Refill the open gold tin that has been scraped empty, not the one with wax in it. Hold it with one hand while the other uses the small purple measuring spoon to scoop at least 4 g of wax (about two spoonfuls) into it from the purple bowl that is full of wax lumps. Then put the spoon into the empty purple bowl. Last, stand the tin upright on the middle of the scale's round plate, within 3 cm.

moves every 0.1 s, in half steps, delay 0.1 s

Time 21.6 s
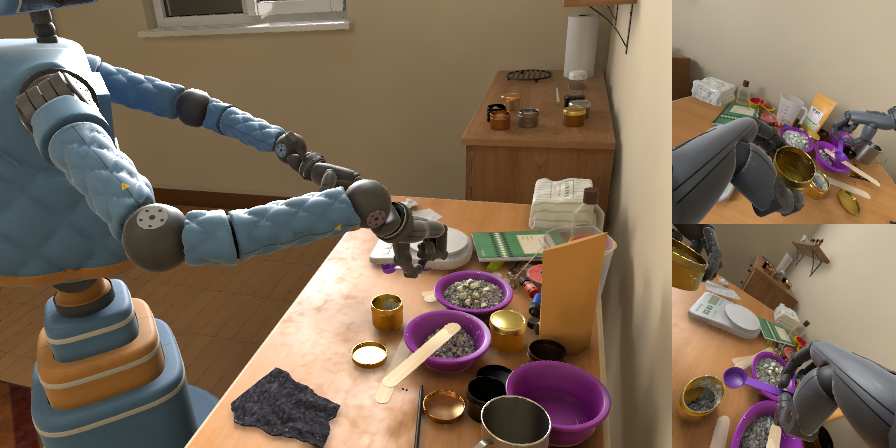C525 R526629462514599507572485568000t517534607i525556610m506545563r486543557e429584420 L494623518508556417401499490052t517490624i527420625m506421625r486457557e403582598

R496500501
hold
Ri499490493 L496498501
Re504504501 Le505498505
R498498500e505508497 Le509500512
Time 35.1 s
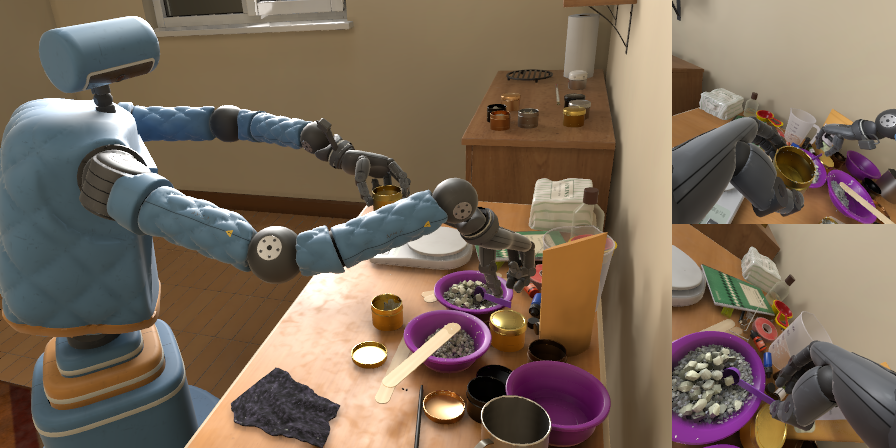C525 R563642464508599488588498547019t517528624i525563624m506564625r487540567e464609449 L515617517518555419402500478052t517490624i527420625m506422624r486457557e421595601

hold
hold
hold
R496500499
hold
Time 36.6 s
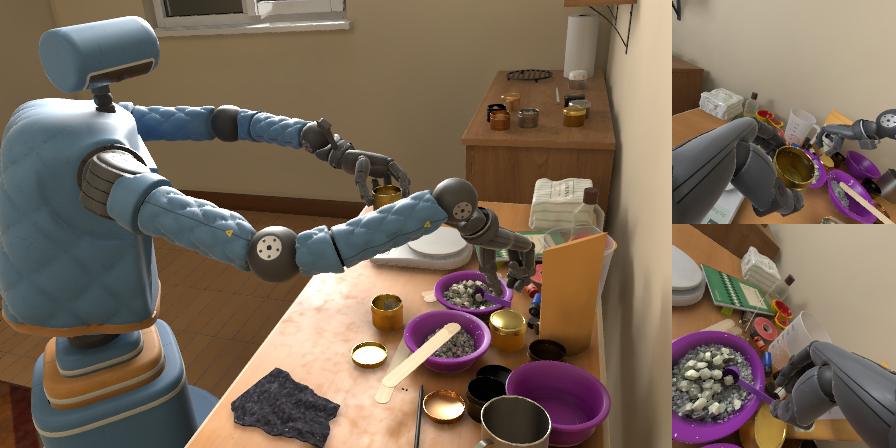C525 R563642464508599488588498547019t517529623i525564624m506564624r487540567e464609449 L515617517518555419402500478052t517490624i527420625m506422624r486457557e421595601

hold
hold
R497512503
R495526503
R495528503
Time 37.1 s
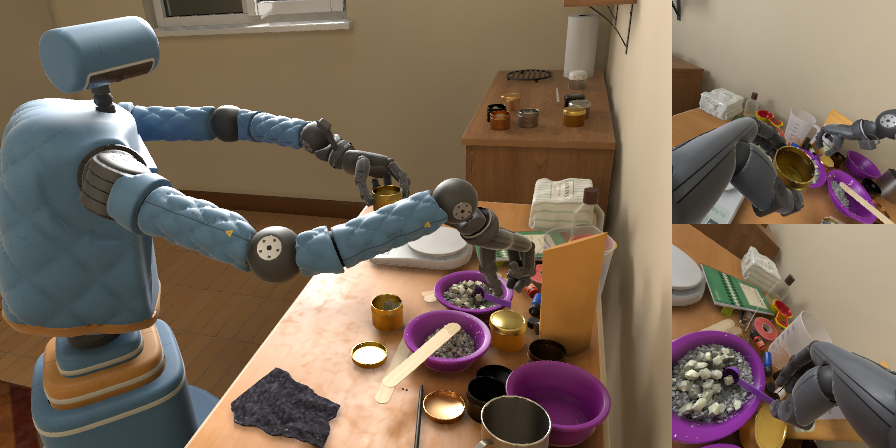C525 R563642464508599488588498547019t517529623i525564624m506564624r487540567e463610449 L515617517518555419402500478052t517490624i527420625m506422624r486457557e421595601

R496522501
R496518501
R496512501
R496504501500500500500
hold
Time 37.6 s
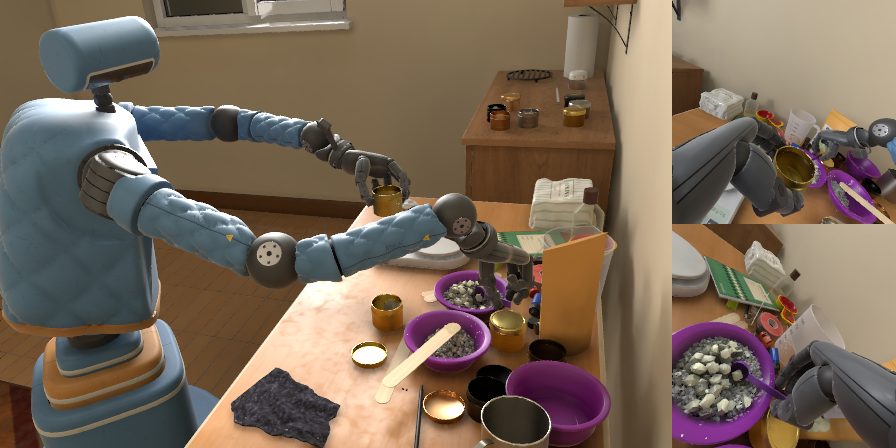C525 R563649465508599488588498547019t517529623i525564624m506564624r487540567e463612449 L515617517518555419402500478052t517490624i527420625m506422624r486457557e421595601

hold
Rt500502500i500498500m500498500
Rt500505500i500496500m500496500
hold
Rt500504500i500496500m500496500
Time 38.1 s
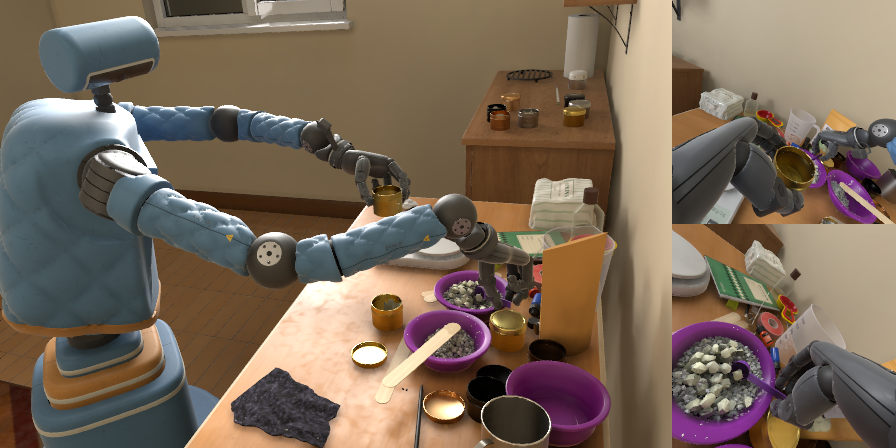C525 R563649465508599488588499547014t517532623i525561624m506562624r487540567e463612449 L515617517518555419402500478052t517490624i527420625m506422624r486457557e421595601

Rt500504500i500496500m500496500
Rt500504500i500496500m500496500
Rt500504500i500496500m500496500
Rt500504500i500496500m500496500
Rt500504500i500495500m500495500
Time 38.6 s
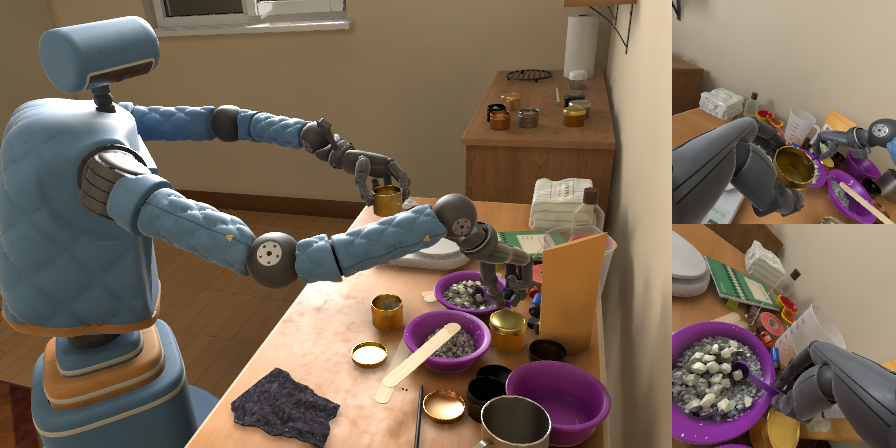C525 R563649465508599488588499547003t517537623i524556624m506557624r487540567e463612449 L515617517518555419402500478052t517490624i527420625m506422624r486457557e421595601

Rt500499500m500495500
Rt500507498i500497499m500498499r500500499
Rt501515494i500495497m500496497r500500497
Rt502521491i499493496m500495495
Rt503519492m500493496r500500497
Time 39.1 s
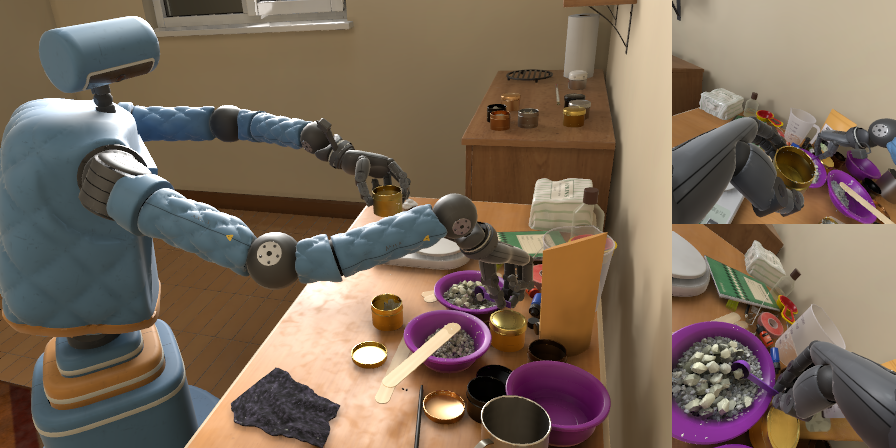C525 R563649465508599488588499547000t517539623i524553625m506554624r487540566e463612449 L515617517518555419402500478052t517490624i527420625m506422624r486457557e421595601

Ri499490496m500492496r500500497
Rt502517494m500491496r500500497
Rr500500497
Rr500500497
hold
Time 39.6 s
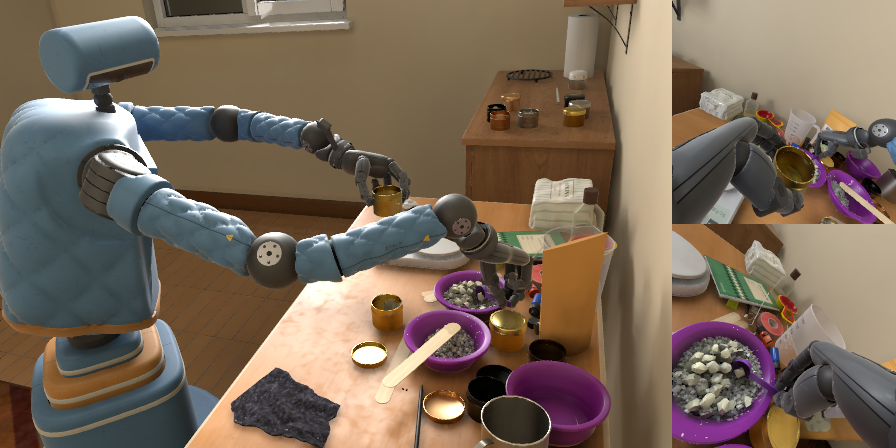C525 R563649465508599488588499547000t517540623i524554624m506554624r487540561e463612449 L515617517518555419402500478052t517490624i527420625m506422624r486457557e421595601

Rt503517493m500492496r500501497
hold
hold
hold
Rr500501499
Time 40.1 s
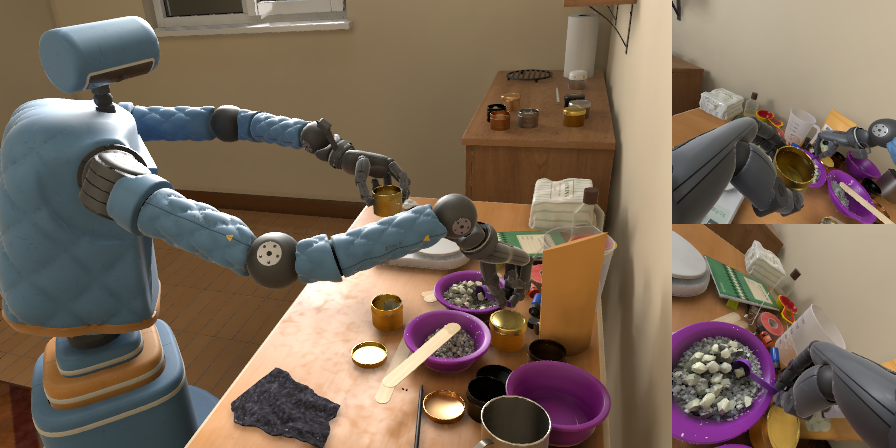C525 R563649465508599488588499547000t517541623i524554624m506554624r487541557e463612449 L515617517518555419402500478052t517490624i527420625m506422624r486457557e421595601

hold
hold
hold
hold
hold
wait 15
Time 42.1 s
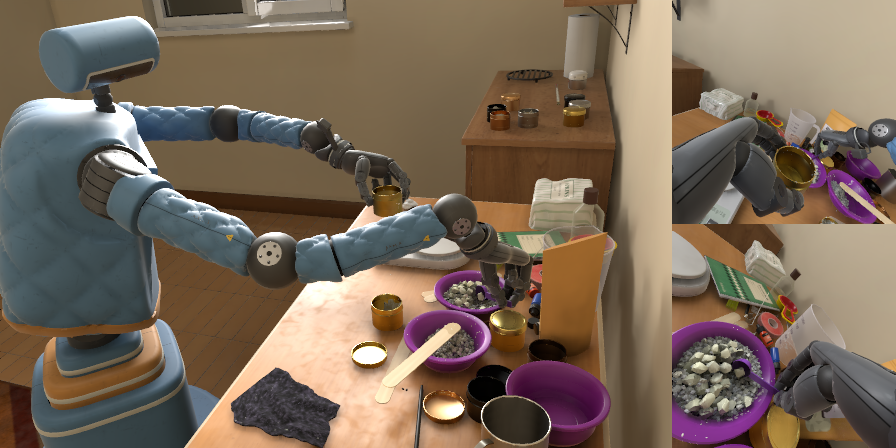C525 R563649465508599488588499547000t517541623i524554624m506554624r486542556e463612449 L515617517518555419402500478052t517490624i527420625m506422624r486457557e421595601

hold
hold
hold
hold
hold
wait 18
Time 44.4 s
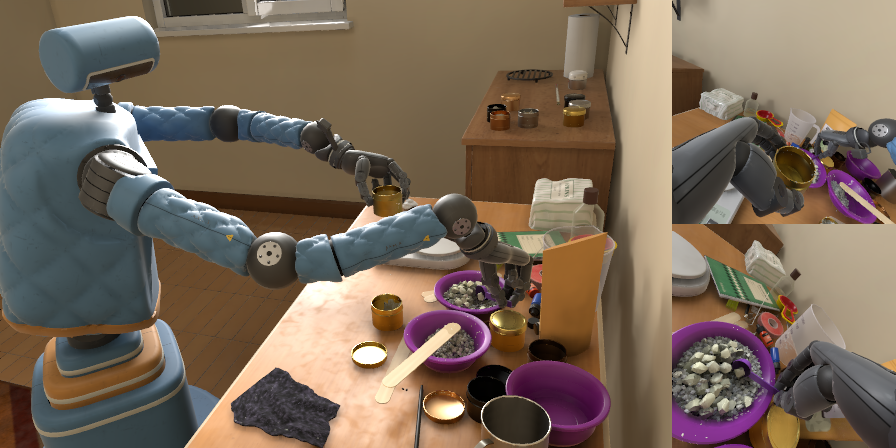C525 R563649465508599488588499547000t517541623i524554624m506554624r486542556e463612449 L515617517518555419402500478052t517490624i527420625m506422624r486457557e421595601

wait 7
Rt504517493i499489496
hold
hold
hold
hold
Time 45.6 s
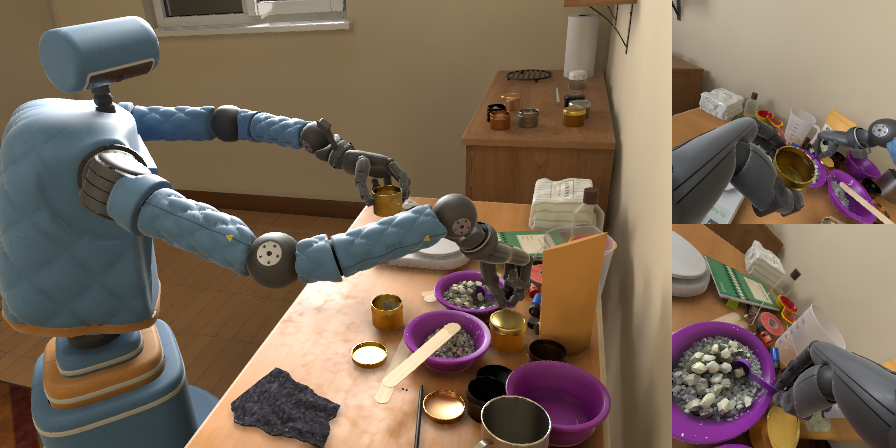C525 R563649465508599488588499547000t517540623i524554625m506554624r486542556e463612449 L515617517518555419402500478052t517490624i527420625m506422624r486457557e421595601

hold
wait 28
Rt503517493i499489495m500493497
hold
hold
hold
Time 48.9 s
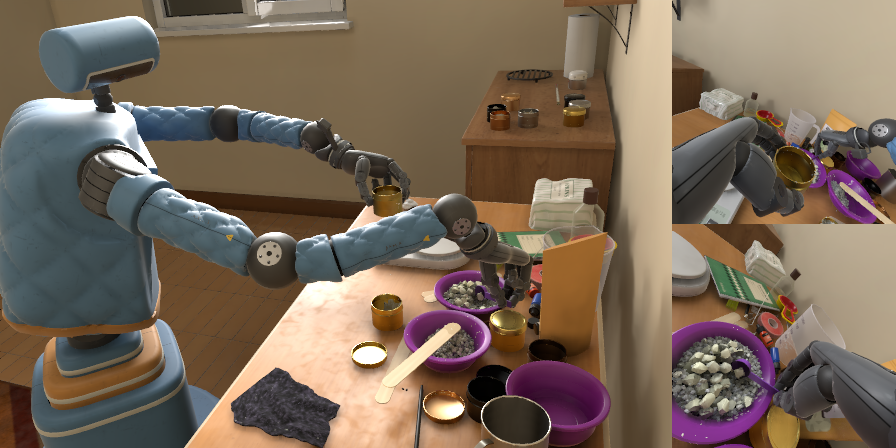C525 R563649465508599488588499547000t517540623i524553624m506554624r486542556e463612449 L515617517518555419402500478052t517490624i527420625m506422624r486457557e421595601

hold
hold
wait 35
Rt502517493
hold
hold
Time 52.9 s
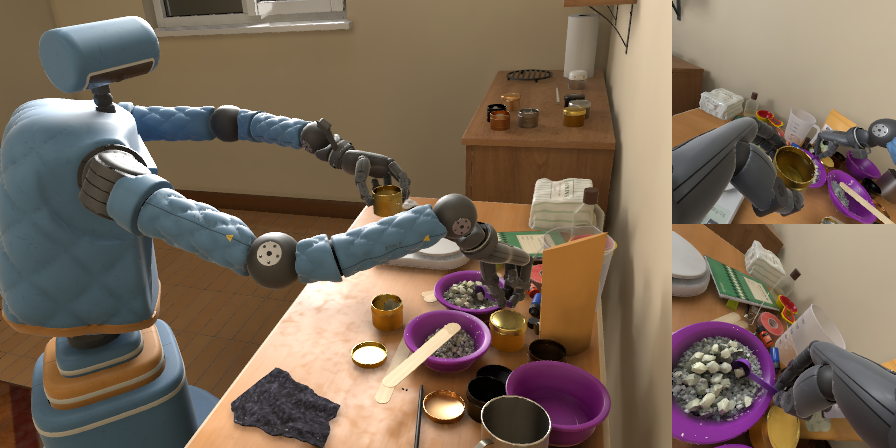C525 R563649465508599488588499547000t517540623i524553624m506554624r486542556e463612449 L515617517518555419402500478052t517490624i527420625m506422624r486457557e421595601

hold
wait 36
Lt503486499i500508499m499505499
hold
hold
hold
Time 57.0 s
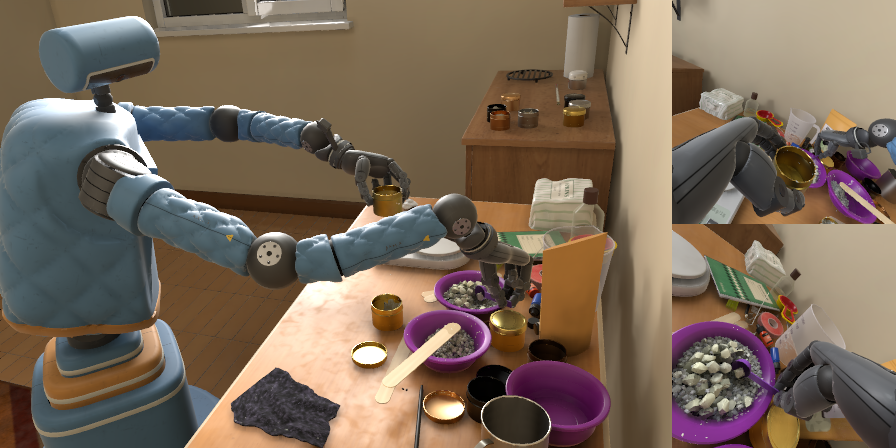C525 R563649465508599488588499547000t517540623i524553624m506554624r486542556e463612449 L515617517518555419402500478052t518490624i527420625m506422624r486457557e421595601

hold
hold
Lt500486499i500508499m499505499
hold
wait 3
Rt504517494m500492496
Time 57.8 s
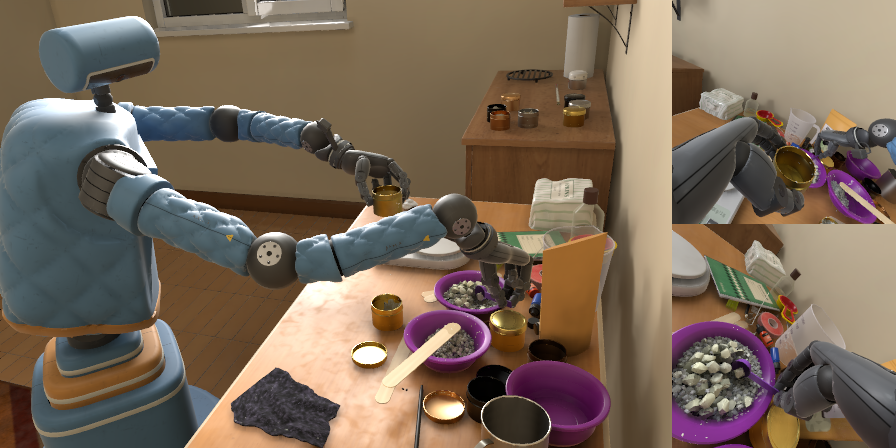C525 R563649465508599488588499547000t517540623i524553624m506554624r486542556e463612449 L515617517518555419402500478052t517490624i527420625m506422624r486457557e421595601

hold
hold
hold
hold
hold
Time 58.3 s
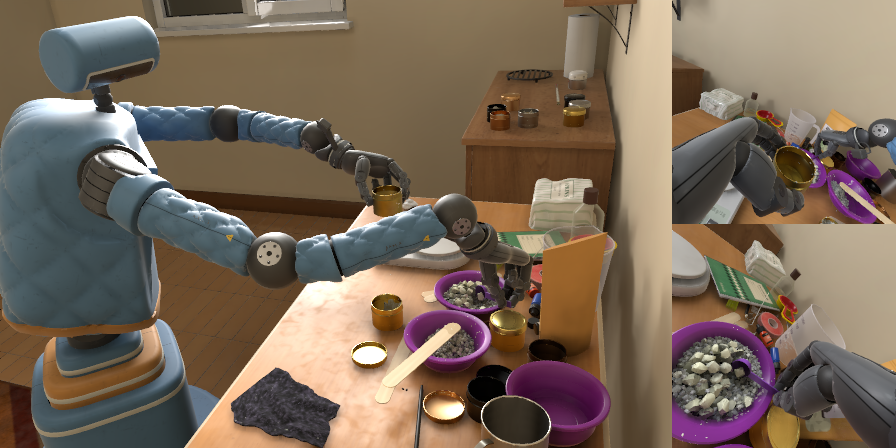C525 R563649465508599488588499547000t517540623i524553624m506553624r486542556e463612449 L515617517518555419402500478052t517490624i527420625m506422624r486457557e421595601

hold
hold
hold
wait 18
Rt502517493
hold
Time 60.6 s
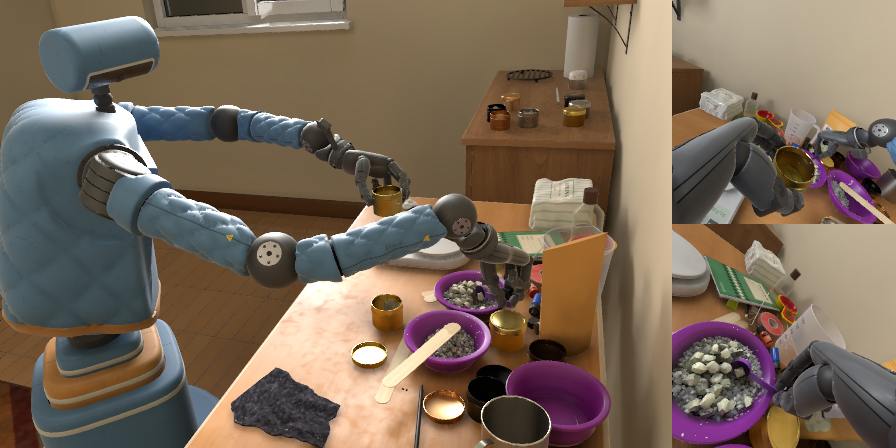C525 R563649465508599488588499547000t517540623i524553624m506553624r486542556e463612449 L515617517518555419402500478052t517490624i527420625m506422624r486457557e421595601

hold
hold
hold
hold
hold
hold
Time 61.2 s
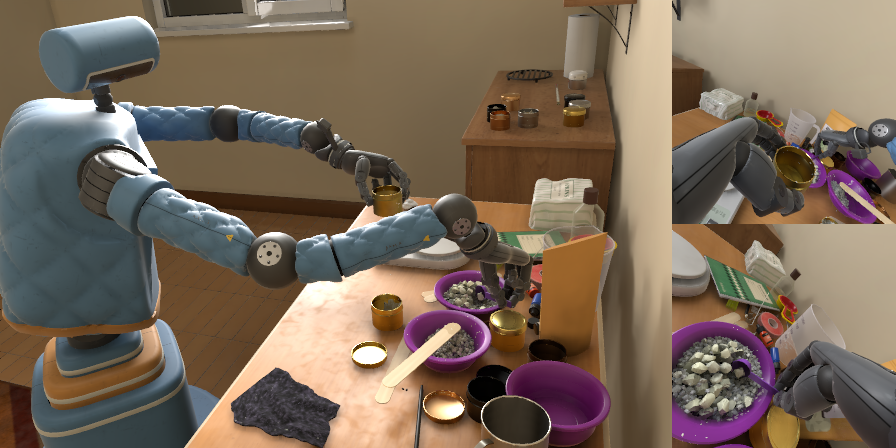C525 R563649465508599488588499547000t517540623i524553624m506553624r486542556e463612449 L515617517518555419402500478052t517490624i527420625m506422624r486457557e421595601

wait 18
Lt500486499i500508499m499505499
hold
hold
hold
hold
hold
hold
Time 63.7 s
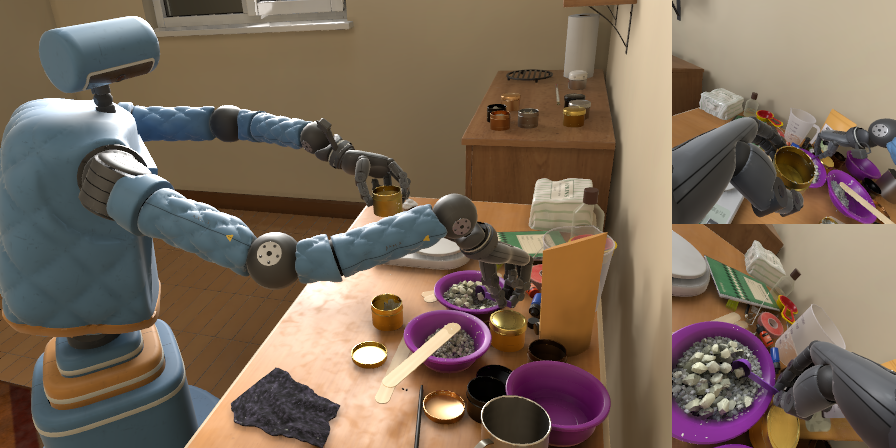C525 R563649465508599488588499547000t517540623i524553624m506553624r486542556e463612449 L515617517518555419402500478052t516490623i527420624m506422624r486457557e421595601

hold
R497498503494496501500 L494504499
R497496507486494501500 L491510498
R499492515476490501500 L487518495
R498490519467484501500 L484524491
R497488523461482500500 L483530489500502500500
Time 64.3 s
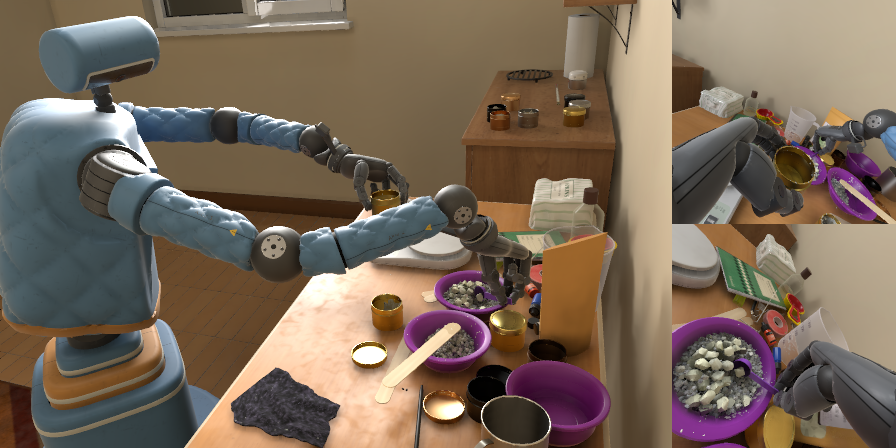C525 R563647466508597475585506552000t517540623i524553624m506553624r486542556e464611452 L513619516518555419402500478052t516490623i527420624m506422624r486457557e421596601

R495488524457482501500 L481532490
R491490526456480503500 L479534488t502486499i500508499m499505499
R488490527456480503500 L479536488
R488494527458478503500 L481540486500502500500
R488496527462474504500 L478540484
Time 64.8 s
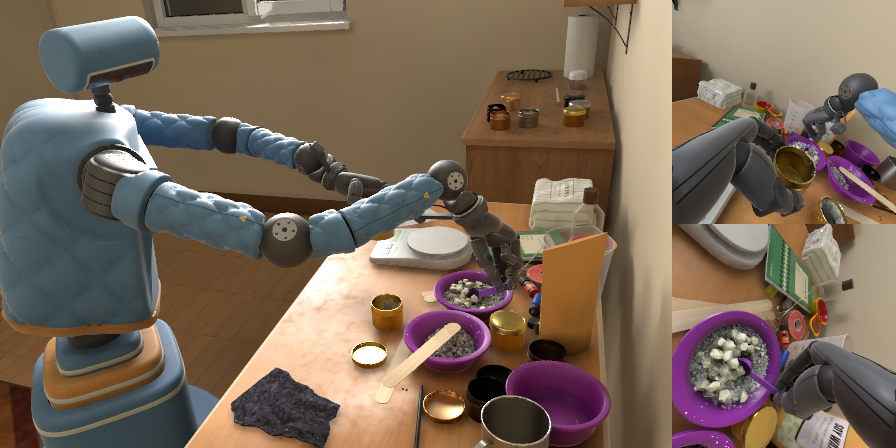C525 R562644472514579441574531559000t517540623i524553624m506553624r486542556e467608458 L509629513518555419402500479052t516490624i527420624m506422624r486457557e420602601

R489498525467470507500 L478542484e496520493
R489498525469466509500 L479540486
R489498525469464509500 L483530489
R491498524470464511500 L486522493500502500500
R491496524472464510500
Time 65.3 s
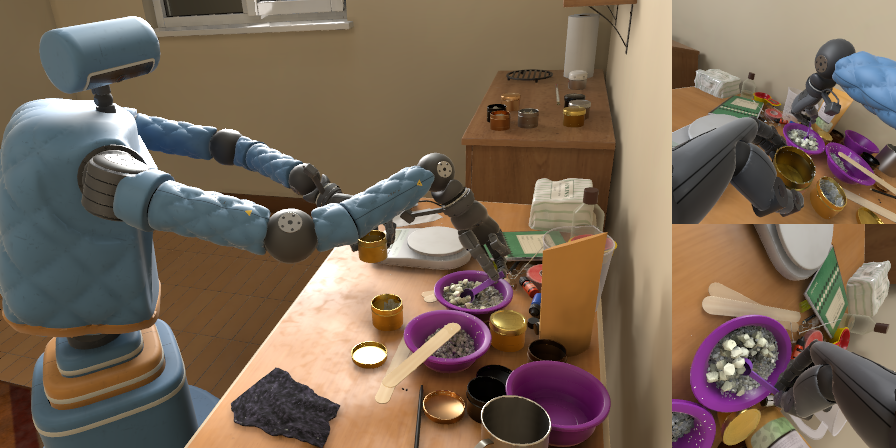C525 R561643478530559425551556565000t517540623i524554624m506553624r486542556e469608463 L505638509517555418402500480052t516490624i527420624m506422624r486457557e418610600

R491496524472464510500 L494506501
R489494525471464508500 L496502501
R488492527471462508500
R487492523471462508500
R487492523471464506500
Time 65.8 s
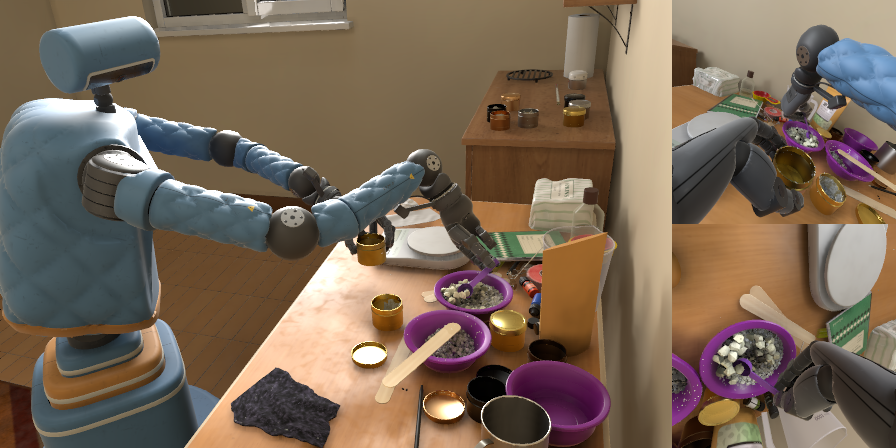C525 R559641485553542426522577560000t517540623i524553624m506553624r486542556e469608465 L505639509516555418402500480052t516490624i527420624m506422624r486457557e418610599

R485490524471464506500
R484486522471464506500
R483482518471464508500e503484495
R481480516471464508500
R481478516475464506500
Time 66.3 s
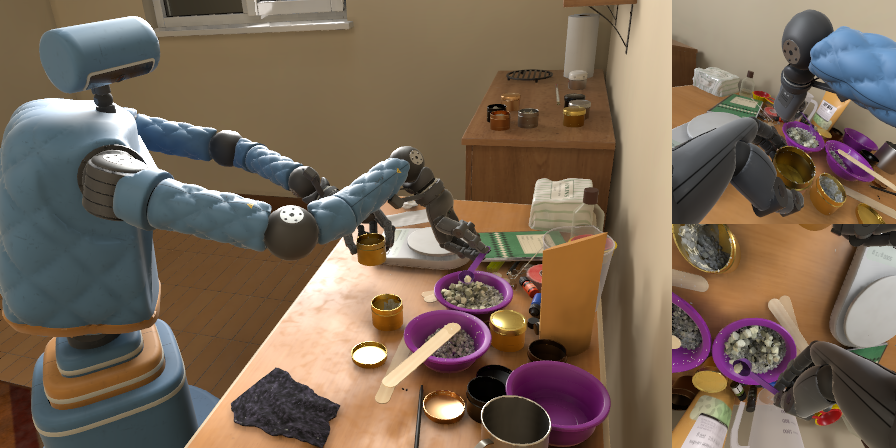C525 R557636491574527439498592539000t517540623i524553624m506553624r486542556e469607462 L505639509516555418402500480052t516490624i527420624m506422624r486457557e418610599

R480480512478468503500
R485484507484476501500
R489490505492484502500 Lt503486499i500508499m499505499
R493494504496492501500
Rt504517493m500494497
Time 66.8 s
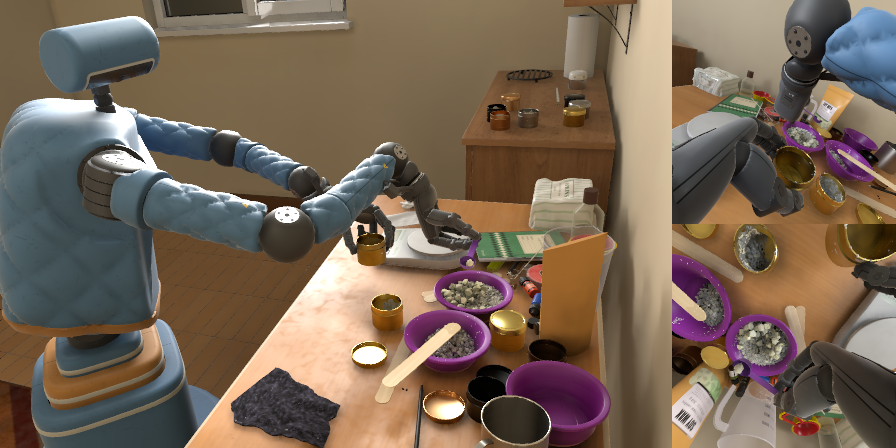C525 R554632494587521455489597523000t517540623i524553624m506553624r486542556e468605457 L505639509516555418402500480052t517490624i527420624m506422624r486457557e418610599

hold
R498500500
hold
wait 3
R493494506500506500500 Lt500486499i500508499m499505499
R486488513498512502500
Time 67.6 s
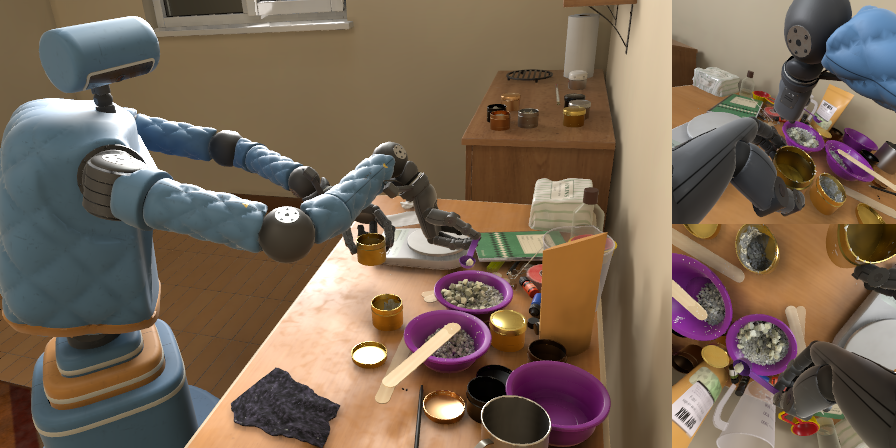C525 R554632494587521455489597523000t518540623i524554624m506553624r486542556e468605457 L505639509516555418402500480052t518490624i527420624m506422624r486457557e418610599

R478480523497520503500
R471472529497530505500
R466468534497536505500
R464464534495538505500
R462464533495538507500
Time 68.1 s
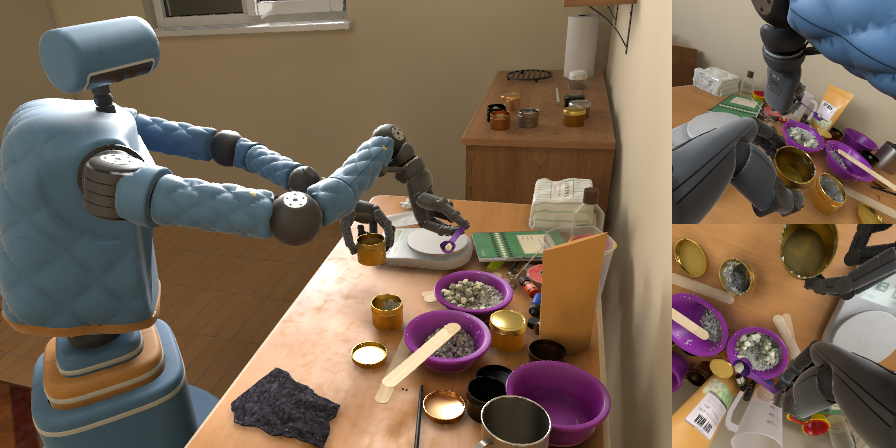C525 R547625501571523434490597523000t518540623i524554624m506553624r486542556e472601473 L505639509516555418402500480052t517490624i527420624m506422624r486457557e418610599

R460466531497538507500
R459468529499536504500
R459472529501534504500e503450559
R457478530505530503500e502430538
R456482526510528500500e501434522
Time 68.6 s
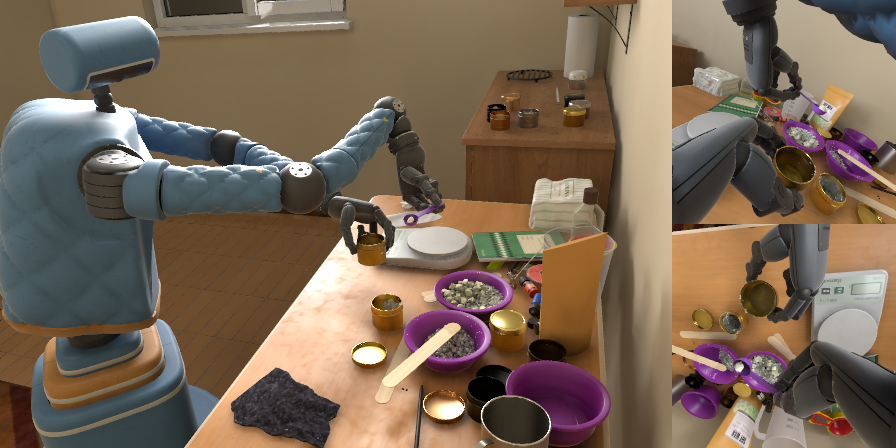C525 R537617508546525415492597524000t518540623i524554624m506553624r486542556e473594487 L505639509516555418402500480052t517490624i527420624m506422624r486457557e418610599

R454488524514526499500t502517493e499450513
R456490524516524501500e497460507
R460494521522520499500e499470494
R467496515528516496500e501478475
R475500506538510494500e501480449
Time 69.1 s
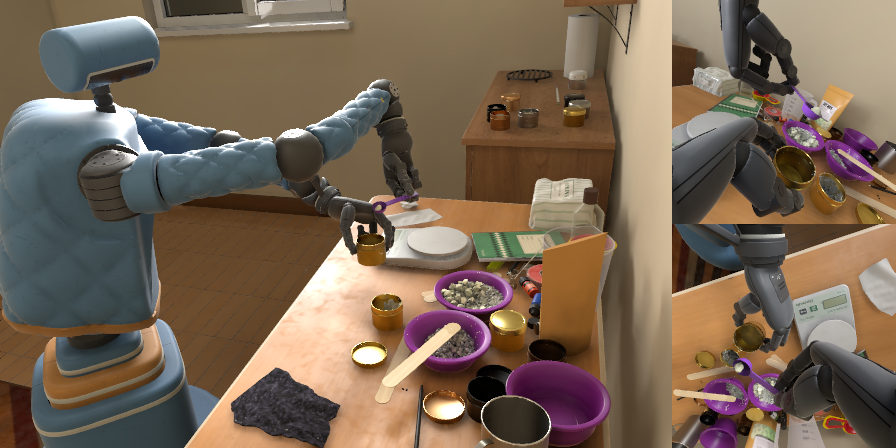C525 R525614514526537411500593538000t517540623i524553624m506553624r486542556e473581487 L505639509516555418402500480052t517490624i527420624m506422624r486457557e418610599

R483504498546506494500e498490427
R489506488553502490500
R493508485555500490500
R496510480555500490500
R496510480557500490500
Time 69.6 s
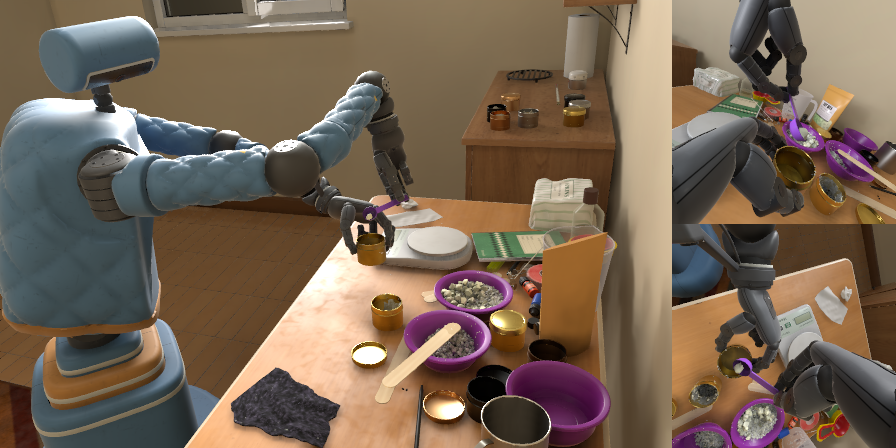C525 R521616514526570433508567574000t517540623i524553624m506553624r486542556e472581465 L505639509516555418402500480052t517490624i527420624m506422624r486457557e418610599

R493508475557500490500
R492504473555500490500
R492504471555500488500
R491506469557500488500
R491508469557500490500
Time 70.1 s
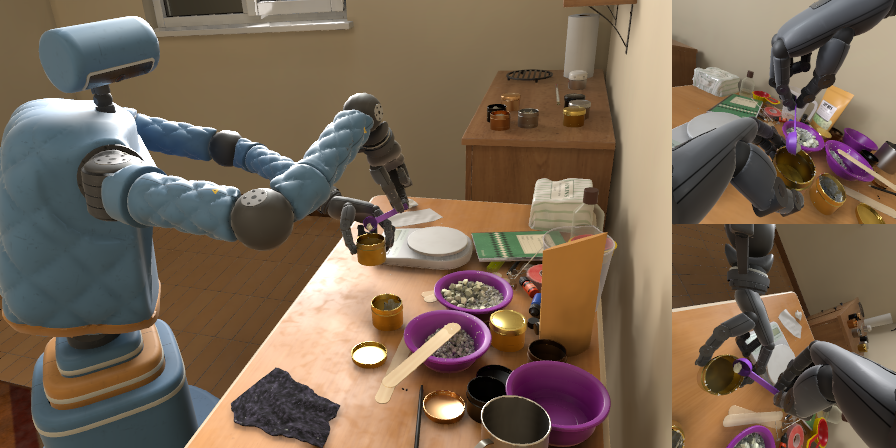C525 R520619509534591477513519597000t517540623i524553624m506553624r486542556e460590436 L505639509516555418402500480052t517490624i527420624m506422624r486457557e418610599

R493508469555500490500
R491510469553498490500
R492510471553498489500
R495510477543500491500
R496508480533502493500
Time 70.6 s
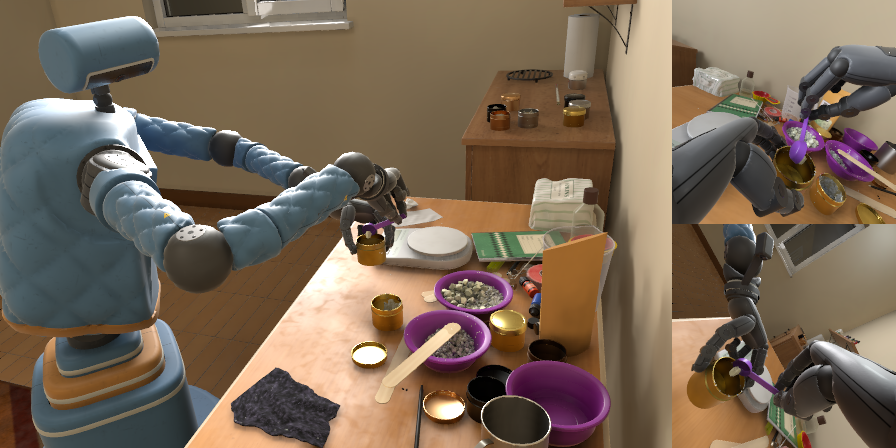C525 R518621502543587525511467594000t517540623i524553624m506553624r486542556e440591415 L505639509516555418402500480052t517490624i527420624m506422624r486457557e418610599

R495508485530500496500
R495506487526500496500
R498504492518500496500
R497504497511500495500
R495504497510500498500
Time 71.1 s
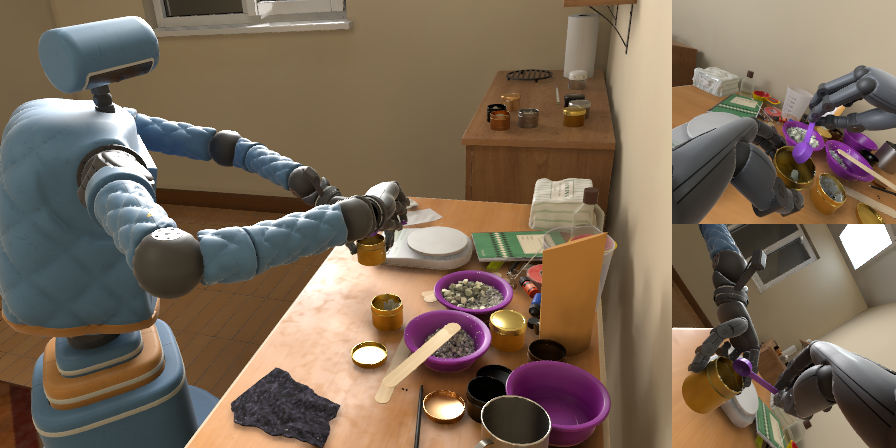C525 R518622498548575545510444582000t517540623i524553624m506553624r486542556e434589411 L505639509516555418402500480052t517490624i527420624m506422624r486457557e418610599

R495502497
R495502497504500499500
hold
hold
R496500501
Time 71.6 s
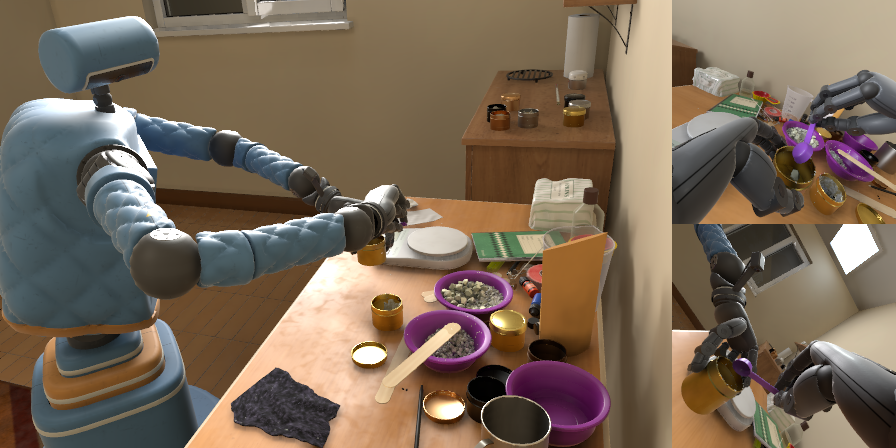C525 R518623498549573548510440580000t517540623i524553624m506553624r486542556e433589411 L505639509516555418402500480052t517490624i527420624m506422624r486457557e418610599

hold
hold
hold
R494496501498500498500
R494490501493500497500
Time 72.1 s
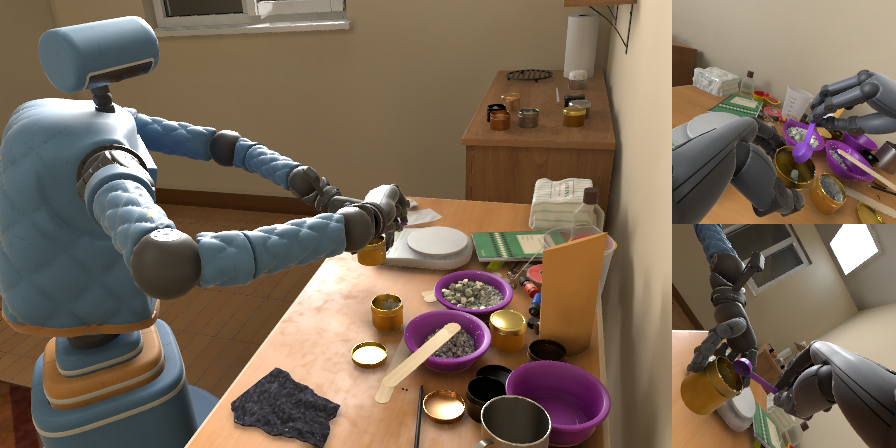C525 R518623498549573549510440579000t517540623i524553624m506553624r486542556e433590411 L505639509516555418402500480052t517490624i527420624m506422624r486457557e418610599

R498482500485502497500
R504478501481506498500
R514482499477506497500
R525488494472506496500 Lt502486499i500508499m499505499
R541494489466510495500e537534527
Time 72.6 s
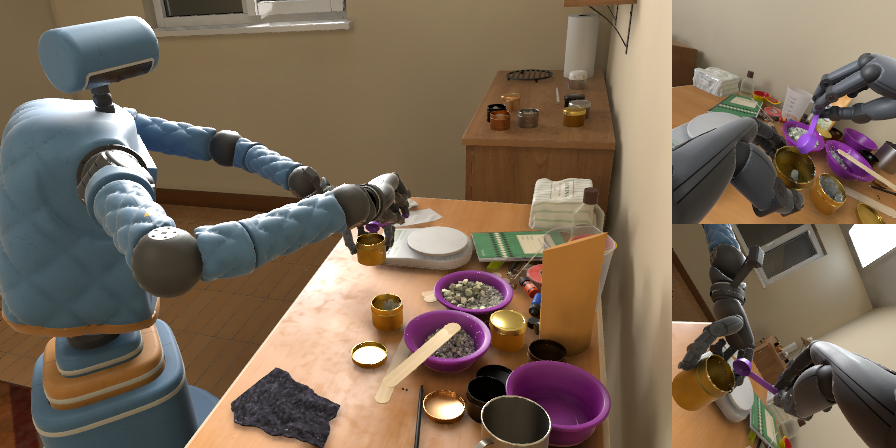C525 R520618498551578537511452587000t517540623i524553624m506553624r486542556e434589411 L505639509516555418402500480052t517490624i527420624m506422624r486457557e418610599

R552498487460514494500
R564506484452516494500
R575504486443516492500
R579512487437518493500
R577520489435518492500
